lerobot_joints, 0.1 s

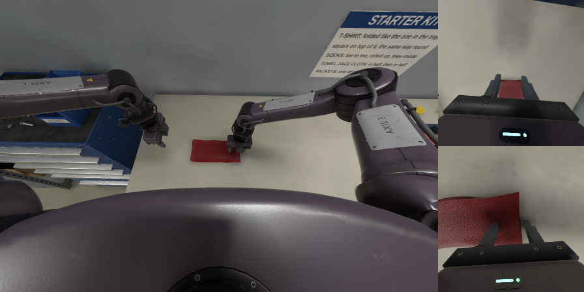R joints 83 20 -125 88 -50 -4 -20, 442 -89 21, 0 5 -100, -3 -100 -5, 57. L joints 102 55 -119 116 -67 -6 58, 425 236 170, 8 0 -100, 100 -3 8, 44. Torso joints 845. Base. Head 0 63. Camera 120 1 715, 45 0 -89, 0 -100 0
{"right_j1.pos": 83.5, "right_j2.pos": 20.1, "right_j3.pos": -125.3, "right_j4.pos": 88.0, "right_j5.pos": -49.7, "right_j6.pos": -4.1, "right_j7.pos": -20.4, "right_grip.pos": 52, "left_j1.pos": 102.2, "left_j2.pos": 55.0, "left_j3.pos": -119.4, "left_j4.pos": 116.4, "left_j5.pos": -67.2, "left_j6.pos": -6.2, "left_j7.pos": 57.5, "left_grip.pos": 40, "t1.pos": 844.8, "forward.pos": 0.0, "left.pos": 0.0, "turn_left.pos": 0.0, "pan.pos": -0.1, "tilt.pos": 63.0}

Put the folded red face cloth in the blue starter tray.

{"right_j1.pos": 83.3, "right_j2.pos": 20.1, "right_j3.pos": -125.3, "right_j4.pos": 87.9, "right_j5.pos": -49.6, "right_j6.pos": -4.1, "right_j7.pos": -20.4, "right_grip.pos": 52, "left_j1.pos": 102.2, "left_j2.pos": 55.0, "left_j3.pos": -119.3, "left_j4.pos": 116.4, "left_j5.pos": -67.3, "left_j6.pos": -6.2, "left_j7.pos": 57.5, "left_grip.pos": 40, "t1.pos": 844.8, "forward.pos": 0.0, "left.pos": -0.1, "turn_left.pos": 0.0, "pan.pos": 0.0, "tilt.pos": 63.0}
